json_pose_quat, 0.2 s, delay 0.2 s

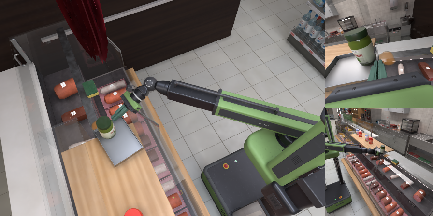R 520 747 1209, -15 89 -43, 99 16 0, 3. Camera -108 747 2312, 45 -19 -87, -43 -90 -2
{"arm": {"position": [0.520, 0.747, 1.209], "rotation": [0.409, -0.548, -0.644, -0.344], "gripper": 0.003}}

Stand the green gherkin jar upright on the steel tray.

{"arm": {"position": [0.506, 0.741, 1.209], "rotation": [0.400, -0.563, -0.630, -0.354], "gripper": 0.000}}
